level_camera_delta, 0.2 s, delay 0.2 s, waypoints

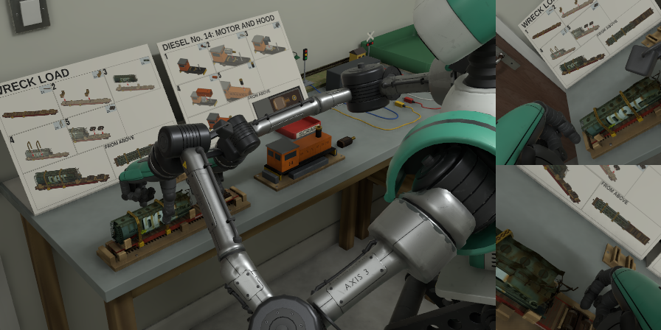R -109 755 1156, -2 100 -6, -65 3 76, 21, tips 17 22 107, 17 71 108, 6 45 64, -10 42 57, -22 42 51. L -183 625 946, -6 100 5, 71 8 -70, 33, tips 15 -13 124, 15 -79 125, 6 -43 74, -10 -40 66, -22 -40 59. Base. Camera 786, -1 50 87, 100 2 0

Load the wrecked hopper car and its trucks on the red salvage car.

R507447491501501500501t499501499i500501500m500499509r500498507l501497506 L505500493500500499499t500500500i500500500m500500499r500500500l500500500 B500500500
